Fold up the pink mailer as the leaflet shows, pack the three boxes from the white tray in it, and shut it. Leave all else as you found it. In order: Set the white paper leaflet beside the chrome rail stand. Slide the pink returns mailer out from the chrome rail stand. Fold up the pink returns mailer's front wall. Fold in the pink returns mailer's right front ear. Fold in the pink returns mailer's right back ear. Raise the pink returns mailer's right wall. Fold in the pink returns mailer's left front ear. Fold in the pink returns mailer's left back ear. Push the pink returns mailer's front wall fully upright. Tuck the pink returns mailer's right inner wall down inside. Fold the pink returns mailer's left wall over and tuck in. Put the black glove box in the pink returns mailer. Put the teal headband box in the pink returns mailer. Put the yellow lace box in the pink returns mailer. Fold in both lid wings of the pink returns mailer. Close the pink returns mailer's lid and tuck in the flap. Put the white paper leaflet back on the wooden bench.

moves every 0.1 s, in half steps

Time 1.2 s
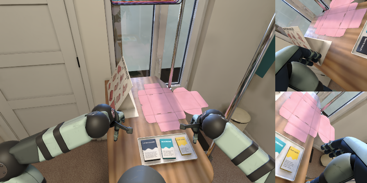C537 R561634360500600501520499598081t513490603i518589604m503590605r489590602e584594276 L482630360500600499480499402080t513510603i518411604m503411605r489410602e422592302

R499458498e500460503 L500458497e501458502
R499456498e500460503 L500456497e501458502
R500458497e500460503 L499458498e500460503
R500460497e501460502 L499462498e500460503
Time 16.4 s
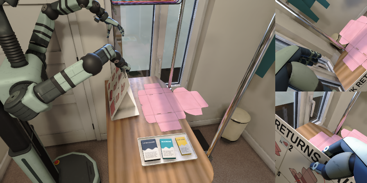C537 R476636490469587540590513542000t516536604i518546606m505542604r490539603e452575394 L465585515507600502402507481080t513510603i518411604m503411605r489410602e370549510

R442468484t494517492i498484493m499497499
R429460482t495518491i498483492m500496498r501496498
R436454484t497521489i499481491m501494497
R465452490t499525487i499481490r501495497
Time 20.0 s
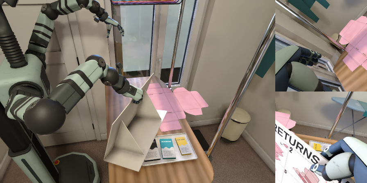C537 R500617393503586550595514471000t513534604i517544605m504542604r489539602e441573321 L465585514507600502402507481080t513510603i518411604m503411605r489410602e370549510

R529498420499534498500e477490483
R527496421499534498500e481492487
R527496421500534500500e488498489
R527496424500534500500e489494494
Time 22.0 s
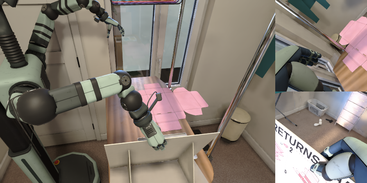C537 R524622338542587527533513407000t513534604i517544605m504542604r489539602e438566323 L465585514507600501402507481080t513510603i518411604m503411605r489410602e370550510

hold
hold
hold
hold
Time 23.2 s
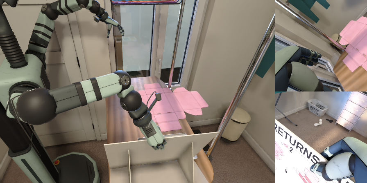C537 R524623339542587527533513407000t513534604i517544605m504542604r489539602e438566323 L465585514507600502402507481080t513510603i518411604m503411605r489410602e370550510

R496524501
R496524501
R496520498
R496514495
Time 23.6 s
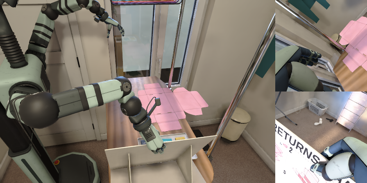C537 R524628339542587527533513407000t513534604i517544605m504542604r489539602e439568323 L465585514507600502402507481080t513510603i518411604m503411605r489410602e370550510

R496510493
R496510490
R498514483
R501518473
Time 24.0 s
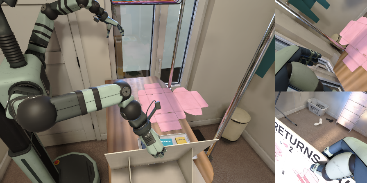C537 R524630335543586527533513407000t513534604i517545605m504542604r489539602e439570321 L464585514507600501402507481080t513510603i518411604m503411605r489410602e370549510

R501520465
R502522459t499526486i499481490r501497498
R500522460
R501518465
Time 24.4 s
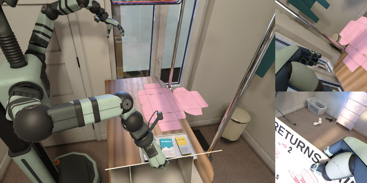C537 R526634327542587527533513407000t514535604i517545606m504543604r490539601e437573317 L465585514507600502402507481080t513510603i518411604m503411605r489410602e370550510

R499510472
R498508476
R497508479499500498500
R498506483
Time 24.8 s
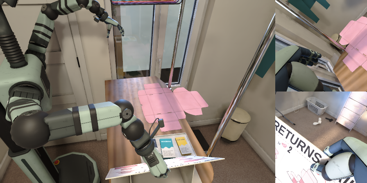C537 R526637322542586528533514407000t514535604i517546606m504542604r490539601e436576314 L465585514507600502402507481080t513510603i518411604m503411605r489410602e370550510

R498504489t499514495i500489496m500497499r500499500
Rt499500500i500499500m500501500r500501500
Rt499500500i500501500
Rt499500500m500501500r500501500
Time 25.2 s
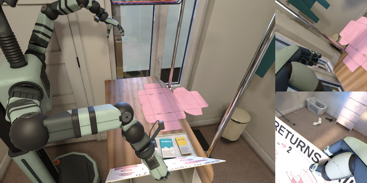C537 R526637320542586528533514407000t515533604i518548606m504544605r490540601e436577313 L465585514507600502402507481080t513510603i518411604m503411605r489410602e370550510

Rt499500499i499500499m500501499r500502500
Rt499499500m500501500
Rt499495499i500504499m500506500r500506500
Rt498490500i500508499m500511500r500511501
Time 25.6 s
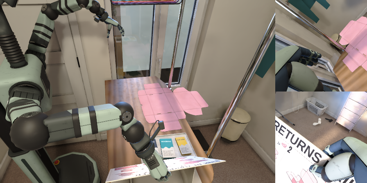C537 R526637321542586527533513407003t514532604i517549606m504546605r490542601e436577313 L465585514507600502402507481080t513510603i518411604m503411605r489410602e370550510

Rt498486500i500512499m500512500r500514501
Rt499491501i500508500m500510501r500510500
Rr500508500
Rr500505500
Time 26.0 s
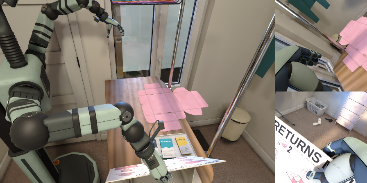C537 R526637321542586527533513407027t513520605i517559605m504559605r490556602e436577313 L465585514507600502402507481080t513510603i518411604m503411605r489410602e370550510

hold
Rr500502500
hold
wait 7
R499480490t500496500i501503500m500503500r500504500
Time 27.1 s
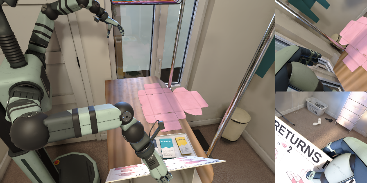C537 R526637320542586527533513407027t513520605i517559605m504559605r490559602e436577313 L465585514507600502402507481080t513510603i518411604m503411605r489410602e370550510

R501462480t500498500i501501500m500502500r500502500
R498458476t500495500i500504500m500505500r500505500
R495460478t500493500i500506500m500507500r500506500
R491464481t500492500i500508500m500508500r500508500
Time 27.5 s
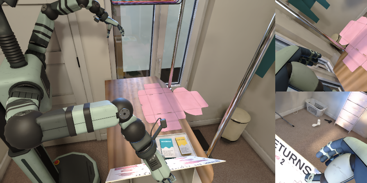C537 R526629315542586527533513407039t513514605i518565605m504565605r490565602e434575313 L465585514507600502402507481080t513510603i518411604m503411605r489410602e370550510

R488464489500498500500t500499500i500500501m499500500r499500500
R482464510500488500500t500499500i500501500m500501500r500501500
R476464534500478500500t500497500i500503500m500503500r500503500
R472470559500474500500t500492500i500508500m500508500r500508500
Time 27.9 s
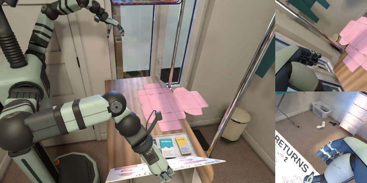C537 R523622319539586531543513411045t512511605i518568605m503569605r489569602e430574311 L465585514507600502402507481080t513510603i518411604m503411605r489410602e370550510

R470476576500472500500t500499500i500501500m500501500r500501500 L496502501
R478488588495468504500t500498500i500501500m500501500r500501500e505490509 L503514500498498501500
R489500594489466509500t500497500i500503500m500503500r500503500 L513532500500496503500
R498512605485466510500t500492500i500508500m500508500r500508500 L527556498498496504500
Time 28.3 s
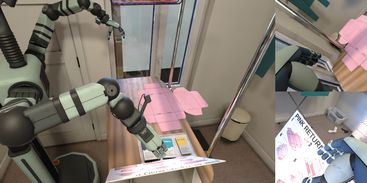C537 R519621338528590535562511422053t512506605i518572606m503572606r489573602e430571312 L467589514506600501402506479080t513510603i518411604m503411605r489410602e371550511

R501518615485466510500t500489500i500511500m500511500r500511500 L537580494498496504500
R502522622486464512500t500488500i500511500m500511500r500510500 L544600493500496503500
R504526624486464512500t500489499i500510499m500511500r500511500 L546612492500494503500e558544508
R505530625485464510500t500492498i500507498m500509499r500506500 L546618492498494504500e562552507
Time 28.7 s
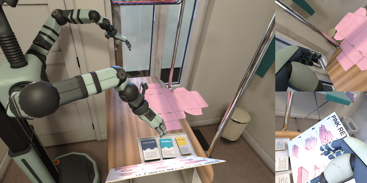C537 R519627364511595529580509440081t512493604i518586605m503586606r489586602e439563327 L477612512502600501403502476080t513510603i518411604m503411605r489410602e381557512

R505534625487466509500i500504499r500506500 L544618493
R504536621488466510500 L541610496498496501500
R504538615488466510500 L533602498500494503500
R502540609490464506500 L524594500500494503500
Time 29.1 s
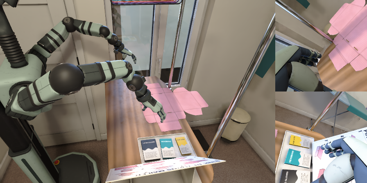C537 R520634387499598521590510459081t512489603i518589604m503590605r489590602e448561347 L485633512500600500404500473080t513510603i518411604m503411605r489410602e393568512

R498544605491464502500 L520586501498496504500
R497550600492464499500 L517580504498496504500
R500556601493464498500 L517578504498496504500
R501564599494464500500e530548575 L518578506500494503500
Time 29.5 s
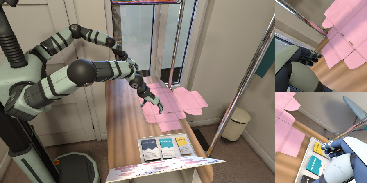C537 R520647412493599513599509487081t512489603i518589604m503590605r489590602e454566363 L490653512496600499405496469080t513510603i518411604m503411605r489410602e401577510

R500572598493464501500e527556577 L515578505500494503500
R500578595492464499500 L514578507498496504500
R500580595493466498500 L512574508497496503500
R499586594494466500500 L509572508498496504500
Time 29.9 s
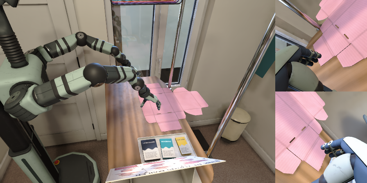C537 R521662430490599505599509510081t512489603i518589604m503590605r489590602e458578380 L493668514493600497406493466080t513510603i518411604m503411605r489410602e408588507

R499590591494464500500 L506572510500494503500
R499596588493464498500 L505570509500494503500
R498592581493466498500 L502564509498496504500
R496556548496480498500 L500538506
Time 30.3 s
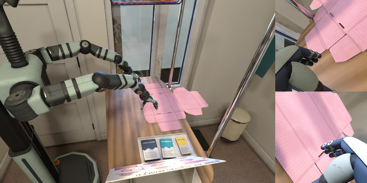C537 R520685451490599496592511537081t512489603i518589604m503590605r489590602e457598398 L495685517490599496408489463080t513510603i518411604m503411605r489410602e413600503

R497516515 L496512501
R497496497502500499500
hold
R498498494
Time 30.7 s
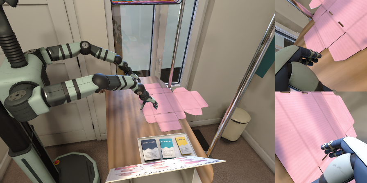C537 R520685452490599496592510537081t512489603i518589604m503590605r489590602e456602401 L494685517490599496408490463080t513510603i518411604m503411605r489410602e413601503

hold
R499500496
R499500493 L496498498
R498498491
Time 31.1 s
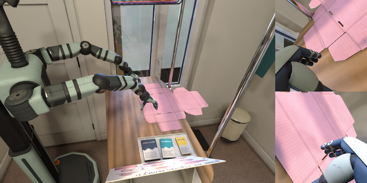C537 R521685451490599496592510537081t512489603i518589604m503590605r489590602e456602400 L495686517490599496408489463080t513510603i518411604m503411605r489410602e413601503

L495496497
hold
hold
hold
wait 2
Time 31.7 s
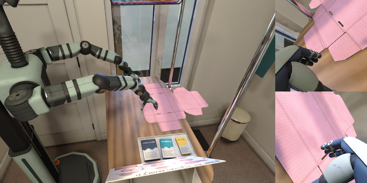C537 R521685451490599496592510537081t512489603i518589604m503590605r489590602e456602400 L494685517490599496408489463080t513510603i518411604m503411605r489410602e413601503

Le507498486
Le511490480
Le511490480
L497496497e513492478
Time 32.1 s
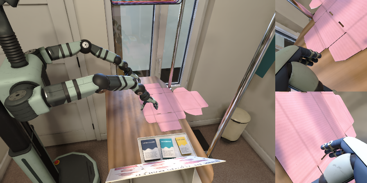C537 R521685451490599496592510537081t512489603i518589604m503590605r489590602e456601400 L494685517490599496408490463080t513510603i518411604m503411605r489410602e414598501

L495502497e513494475
Le512492474
hold
hold
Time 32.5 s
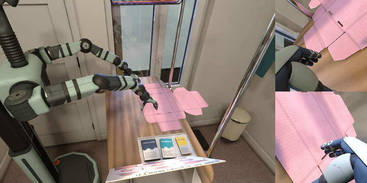C537 R521685451490599496592510537081t512489603i518589604m503590605r489590602e456602400 L494685516490599496408490463080t513510603i518411604m503411605r489410602e416595497

hold
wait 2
B505504493
B515513480
B526523466
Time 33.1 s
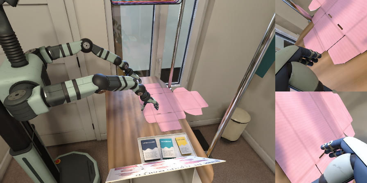C537 R523684449491600497593510535081t512489603i518589604m503590605r489590602e457602401 L498684515491600497407490465080t513510603i518411604m503411605r489410602e420595498

B534530456
B537531453
B534529457
B526522467
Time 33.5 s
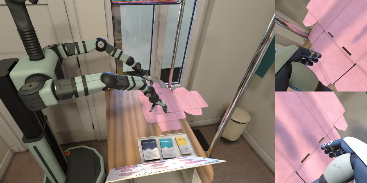C537 R536686446490599497597511524081t512489603i518589604m503590605r489590602e465602405 L519686514490599497403489477080t513510603i518411604m503411605r489410602e441596506

B514512481
hold
hold
hold
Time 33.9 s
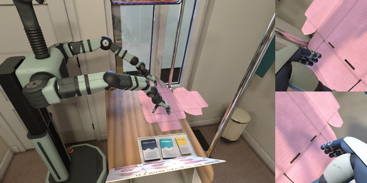C537 R540685442490599499598510519081t512489603i518589604m503590605r489590602e467601404 L526685511490599498402490481080t513510603i518411604m503411605r489410602e446594507

hold
hold
hold
hold
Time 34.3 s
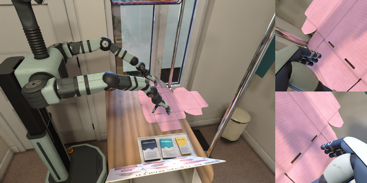C537 R540686443490599498598510519081t512489603i518589604m503590605r489590602e466602405 L527686512490599498402490481080t513510603i518411604m503411605r489410602e446596507

hold
hold
hold
hold
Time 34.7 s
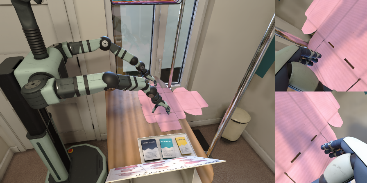C537 R540685442490599498598510519081t512489603i518589604m503590605r489590602e467602405 L526685512490599498402490481080t513510603i518411604m503411605r489410602e446595507

hold
hold
hold
hold
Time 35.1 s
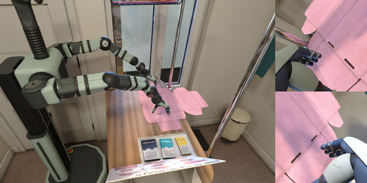C537 R540685443490599498598510519081t512489603i518589604m503590605r489590602e467602405 L526685512490599498402490481080t513510603i518411604m503411605r489410602e446595507

L496498498
hold
hold
hold
hold
hold
hold
R496498498
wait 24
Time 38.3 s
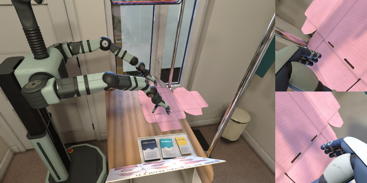C537 R540685443490599498598510519081t512489603i518589604m503590605r489590602e467602405 L526686512490599498402490481080t513510603i518411604m503411605r489410602e446595507

R495512494 L498512494
R493528492 L496528490
R493532492500502500500 L496532490
R495526494 L498524491
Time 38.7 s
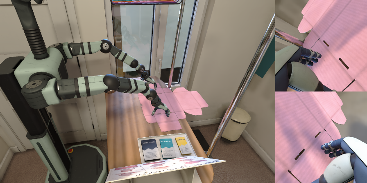C537 R540691442490599498598510518081t512489603i518589604m503590605r489590602e467605405 L526691510490599498402490481080t513510603i518411604m503411605r489410602e447599506

R495518497 L496520495
R493514498 L496514498
R496508498 L496510498
R495506497 L493506498
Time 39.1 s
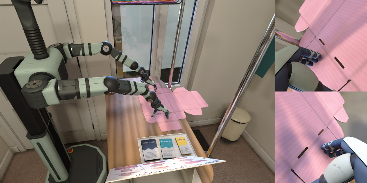C537 R540694442490599498598510518081t512489603i518589604m503590605r489590602e466608405 L526694510490599498402490481080t513510603i518411604m503411605r489410602e447603505

R478504493m500500501 L479502494
R459504486 L461500489
R443502483 L446498483
R432502482m500495501 L437498483
